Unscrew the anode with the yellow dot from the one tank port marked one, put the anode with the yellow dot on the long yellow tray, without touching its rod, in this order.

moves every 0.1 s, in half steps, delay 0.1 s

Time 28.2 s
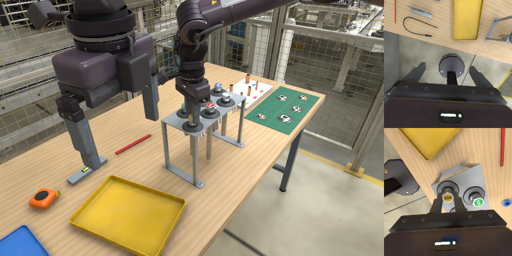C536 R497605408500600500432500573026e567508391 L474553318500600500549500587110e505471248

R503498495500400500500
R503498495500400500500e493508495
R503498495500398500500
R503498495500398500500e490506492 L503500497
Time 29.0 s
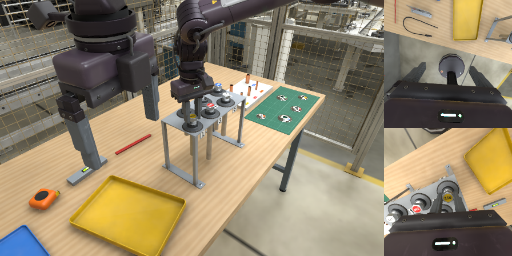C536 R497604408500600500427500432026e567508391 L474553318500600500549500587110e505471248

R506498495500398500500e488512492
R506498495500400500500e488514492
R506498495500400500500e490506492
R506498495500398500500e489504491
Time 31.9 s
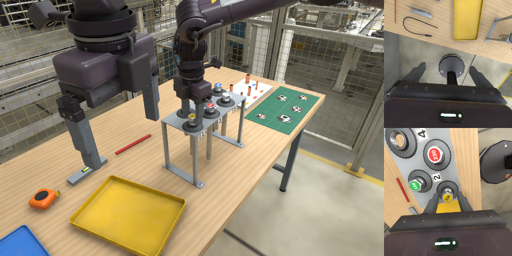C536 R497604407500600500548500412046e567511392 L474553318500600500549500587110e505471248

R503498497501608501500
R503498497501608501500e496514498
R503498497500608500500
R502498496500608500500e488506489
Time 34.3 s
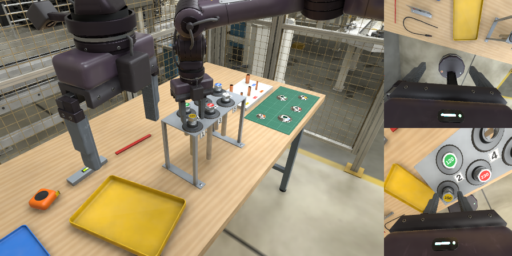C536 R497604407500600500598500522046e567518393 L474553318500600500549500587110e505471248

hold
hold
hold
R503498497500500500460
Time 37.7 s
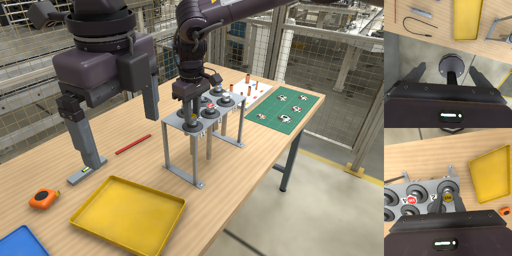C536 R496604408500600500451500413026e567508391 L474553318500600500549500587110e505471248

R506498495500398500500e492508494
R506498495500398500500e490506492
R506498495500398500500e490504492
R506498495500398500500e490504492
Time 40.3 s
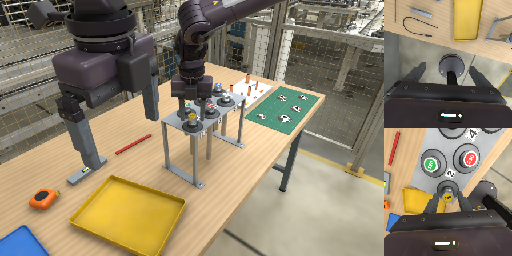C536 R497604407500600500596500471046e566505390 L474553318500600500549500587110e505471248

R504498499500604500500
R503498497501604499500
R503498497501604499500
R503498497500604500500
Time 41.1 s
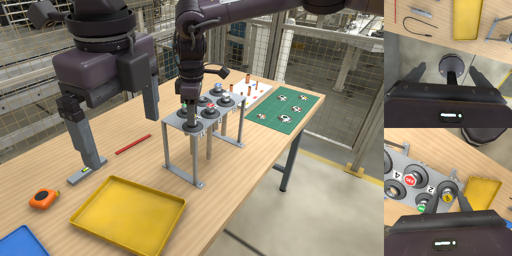C536 R497604407500600500467500406046e568514393 L474552318500600500549500587110e505471248

R504498496500604500500e490500492
R503498495501604499500
R502498496500604500500e490506492
R503500497500604500500e492498494
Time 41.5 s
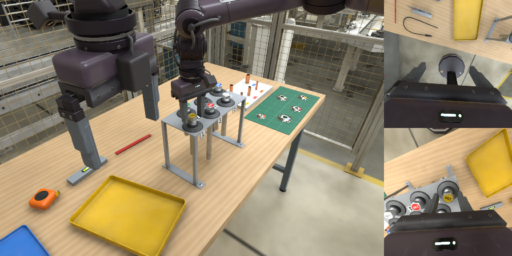C536 R497604407500600500409500458046e567514393 L474553318500600500549500587110e505471248

R501496499500604500500
R503496497500604500500e490504492
R506500497500604500500
R503498497500604500500e490502492
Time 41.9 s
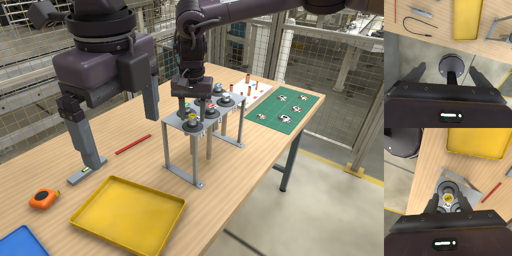C536 R497604407500600500407500536046e568515393 L474553318500600500549500587110e505471248

R504500496501604499500e488496489
R502496496501604499500
R503498497500606500500e490506492
R504498499500606500500e492500494
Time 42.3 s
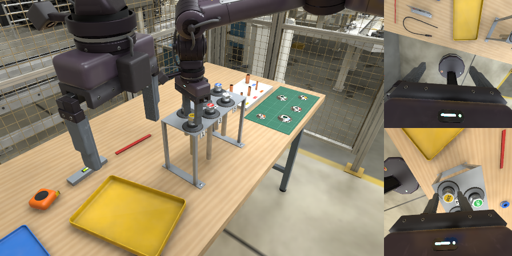C536 R497604407500600500462500593046e567514393 L474553318500600500549500587110e505471248

R504498499500604500500e490504492
R503498497500604500500e489502491
R503498497500580500500
R503498497500538500500
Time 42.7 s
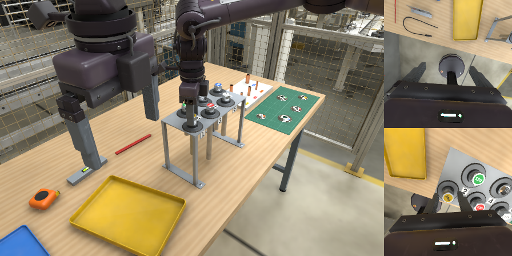C536 R497604407500600500533500594046e567514392 L474553318500600500549500587110e505471248

hold
hold
R504498496500498500460
R504498496500500500460
R503498497500500500460
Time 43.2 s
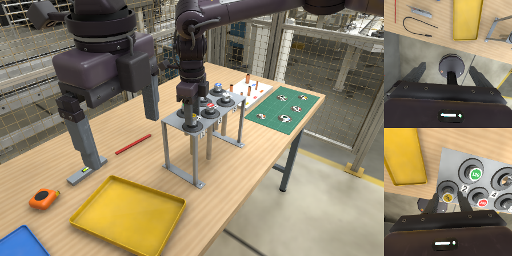C536 R497604407500600500537500593046e567514393 L474553318500600500549500587110e505471248

hold
R502498496501500501460
hold
R503498497500492500500
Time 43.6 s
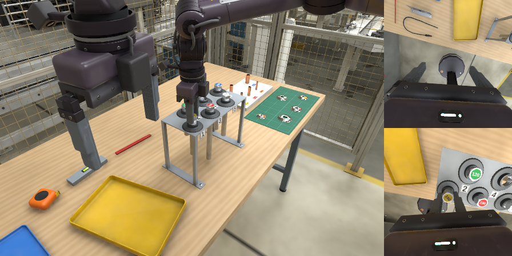C536 R497604407500600500537500593027e568514393 L474553318500600500549500587110e505471248

R503498497500456500500
R503498497500420500500
R502498496500404500500e489480488
R502496496500400500500
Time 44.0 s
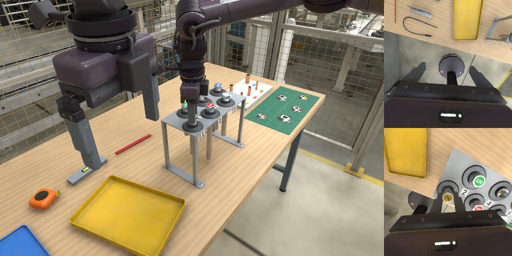C536 R497604407500600500496500600026e567511392 L474552318500600500549500587110e505471248

R503496495500398500500
R503496495500400500500
R503496495500400500500e488500489
R503496495500400500500
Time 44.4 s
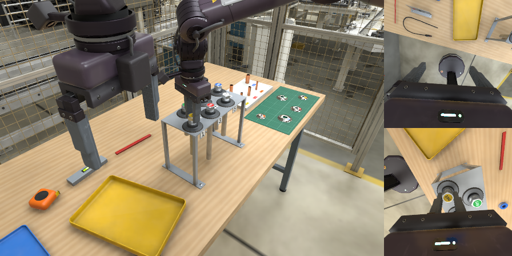C536 R497604408500600500427500568026e567508391 L474553318500600500549500587110e505471248

R503494495500400500500e490506492
R503494495500400500500e493510495
R503494495500400500500e492508494
R503494495500400500500e490504492
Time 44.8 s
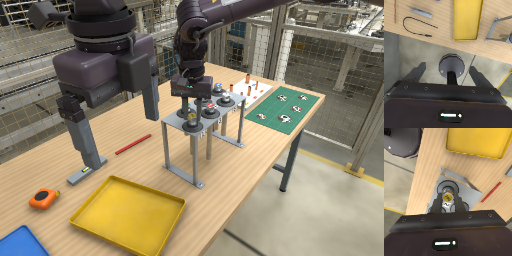C536 R497604408500600500400500498026e567508391 L474553318500600500549500587110e505471248

R505494493500400500500e490502492
R505492493500400500500e489502491
R506492495500400500500e490504492
R506492495500400500500e492506494
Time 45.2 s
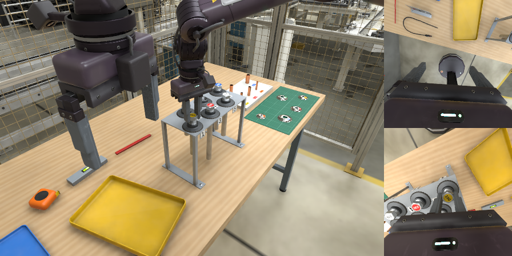C536 R497604408500600500430500429026e567507391 L474553318500600500549500587110e505471248

R506492495500400500500e490506492
R506492495500400500500e490504492
R506490495500400500500e490504492
R506490495500400500500e490504492
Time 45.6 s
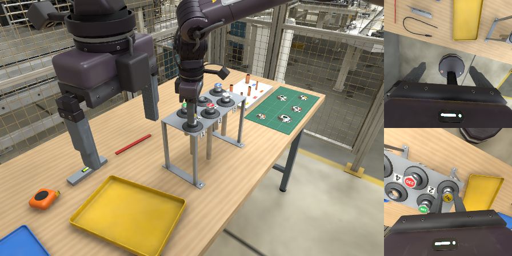C536 R497604407500600500500500400026e567507391 L474552318500600500549500587110e505471248

R504490496500400500500e490504492
R504490496500408500500e490504492
R506492497500442500500e490506492
R504498499
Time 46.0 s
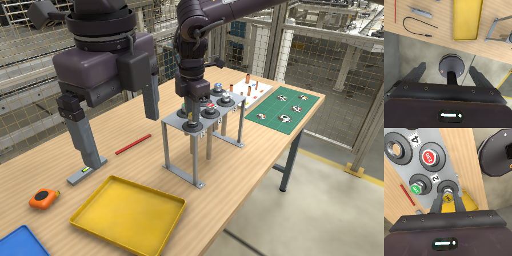C536 R497602407500600500565500424026e567507391 L475552318500600500549500587110e505471248

hold
R501498499
hold
hold
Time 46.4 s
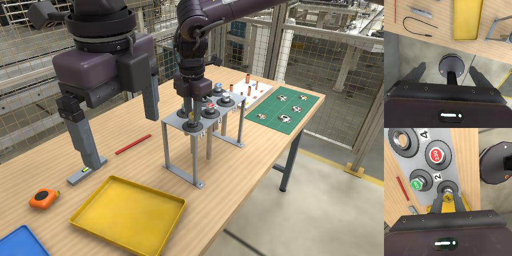C536 R497603407500600499567500426026e567507391 L474553318500600500549500587110e505471248

hold
R503494495
R502496496
hold
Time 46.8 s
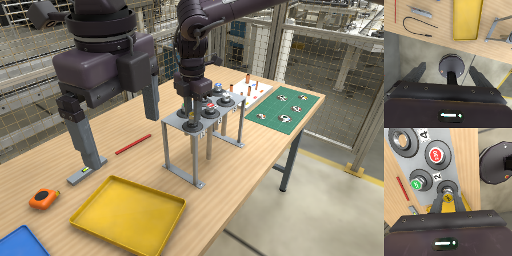C536 R497602407500600500567500426026e567507391 L474552318500600500549500587110e505471248

hold
hold
R503484497
R504470499
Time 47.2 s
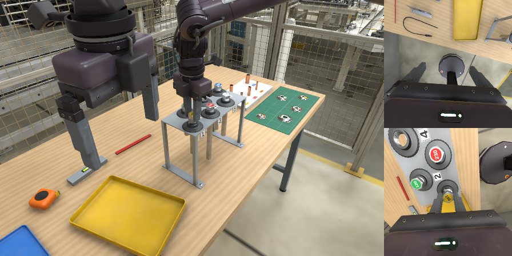C536 R497602407500600500567500426026e567506391 L474553318500600500549500587110e505471248

R504458496500512500500
R504450496500524500500
R503444497500530500500
R503438497500536500500
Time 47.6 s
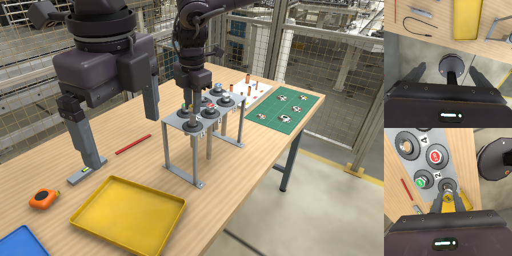C536 R497593407500600500558500418026e569502391 L474553318500600500549500587110e505471248

R503438497501538499500
R503436497501536499500
R503438497500536500500e493468480
R502438496500536500500e494462476
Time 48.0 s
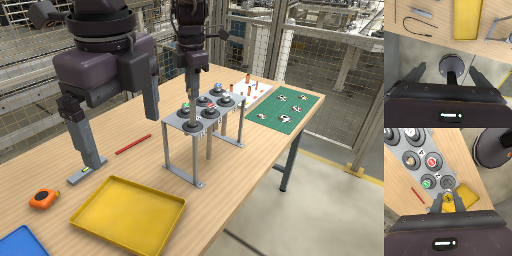C536 R497579407500600500532500405026e569496389 L474553318500600500549500587110e505471248

R499442487501536501500e494468478
R494448476501536504500e498472483
R488464463500536508500e503482492
R479478452499534511500
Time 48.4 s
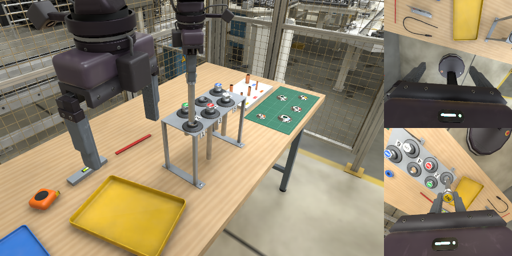C536 R495568404498600501505501400026e571488387 L474553318500600500549500587110e505471248

R473490443501530513500
R468502437501526516500
R459518427502516520500
R449530419503506521500
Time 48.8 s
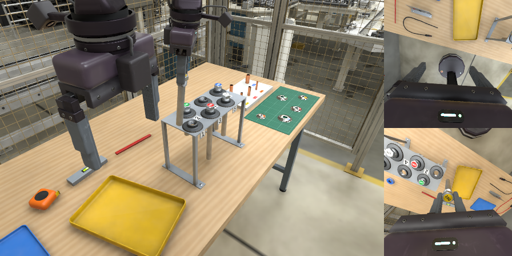C536 R488567391487599503483500401026e572490389 L474553318500600500549500587110e505471248

R445544423504500523500
R443556430503498524500
R444566440503498524500
R446572452504500523500
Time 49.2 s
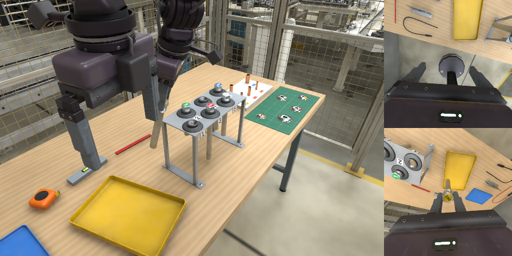C536 R475578375470595505482500402026e567498388 L474553318500600500549500587110e505471248

R447578462504500523500
R448582469504500526500
R450586477504500526500
R454588485504500523500
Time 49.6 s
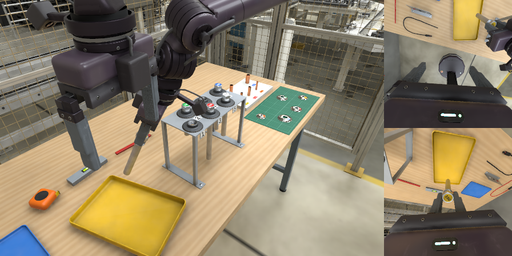C536 R463596367453588508482499402026e561510386 L474553318500600500549500587110e505471248

R455590492504498523500
R458588498504498523500
R464580502505500517500
R471570504505500512500
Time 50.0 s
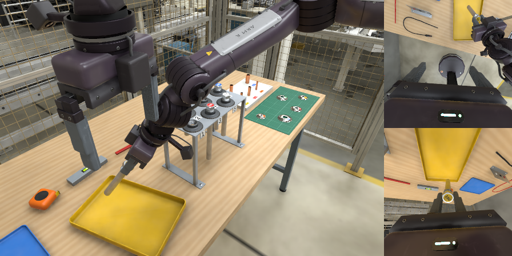C536 R453617365440579510482499402026e556526380 L474553318500600500549500587110e505471248

R480552505504498507500
R488536505
R496516504501500501500
hold
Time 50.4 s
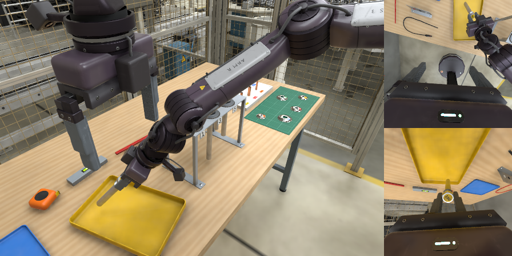C536 R448628366437577511482500402026e554533376 L474553317500600500549500587110e505471248

hold
hold
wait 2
R503498503
R504498504
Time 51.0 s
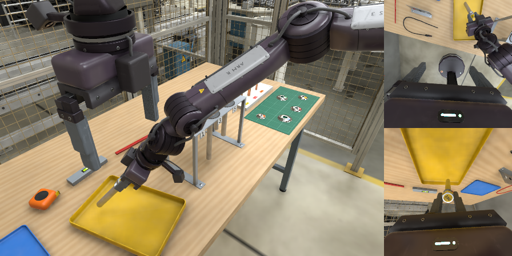C536 R448628366437577511482500402026e554533376 L474553318500600500549500587110e505471248

R503498503
hold
hold
R504508499
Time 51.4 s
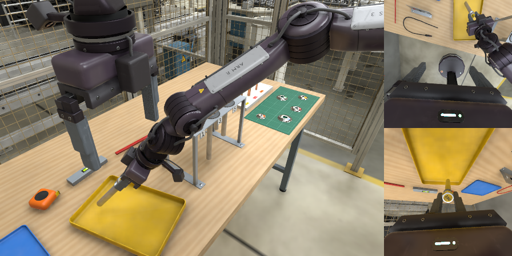C536 R448628367437577511482500402026e554533376 L474553318500600500549500587110e505471248

R506518497
R516530497
R524534497
R536538495
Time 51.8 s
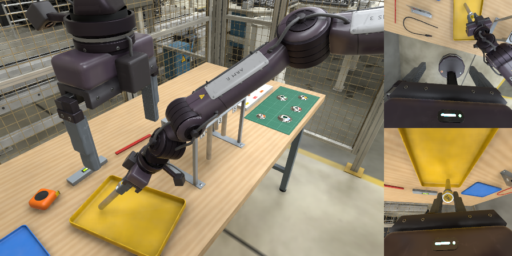C536 R449633366437577511482500402026e555537375 L474553317500600500549500587110e505471248

R544538492
R549544491
R546548491
R540550494e513538499
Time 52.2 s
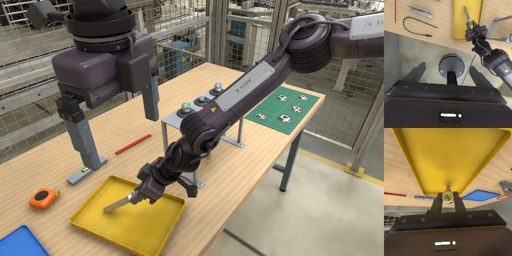C536 R458642365436576511482500402026e558541378 L474552318500600500549500587110e505471248

R534554493
R527552494
R521548497
R516538497
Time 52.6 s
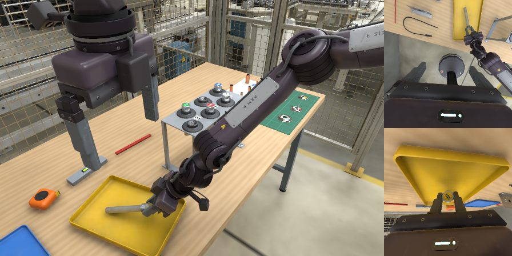C536 R464654364436576511482500402026e561549377 L474553318500600500549500587110e505471248

R509528498
R506518497
R504510499
hold
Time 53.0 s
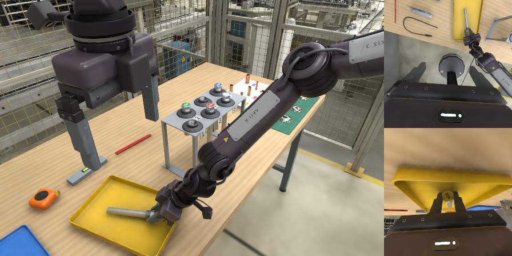C536 R466660363436576511482500402027e561553374 L474553318500600500549500587110e505471248

hold
hold
R501498499500500500500
hold
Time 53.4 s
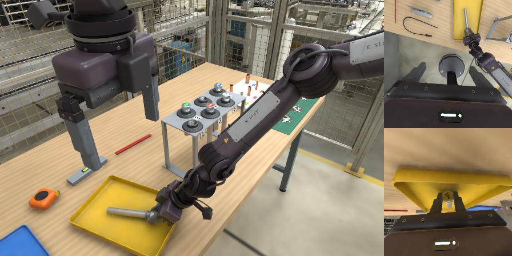C536 R466660363436576511482500402026e561553374 L474553318500600500549500587110e505471248

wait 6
R501498499500500500530
hold
hold
hold
hold
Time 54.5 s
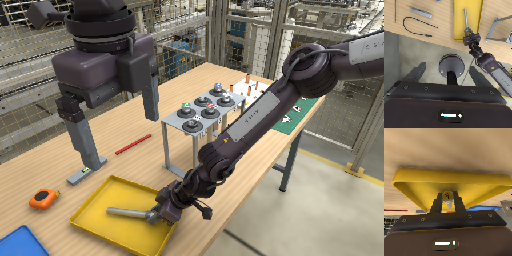C536 R466660363436576512482500402032e561553374 L474553318500600500549500587110e505471248

hold
hold
hold
R506494500
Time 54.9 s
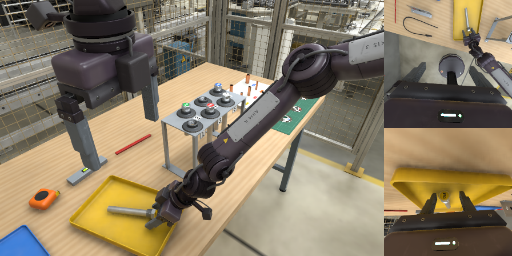C536 R465660363436576511482500402056e561553374 L474553318500600500549500587110e505471248

R508482500
R513468499499500499500
R517444498
R521424497
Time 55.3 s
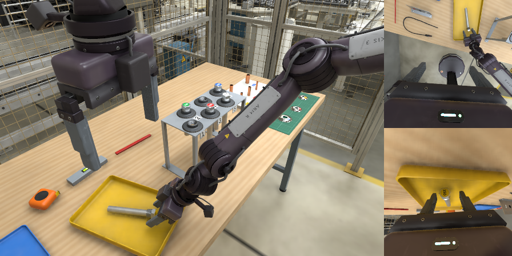C536 R467655363437577511482500402056e562547380 L474553318500600500549500587110e505471248

R523414496
R523416496
R517432495
R513454496
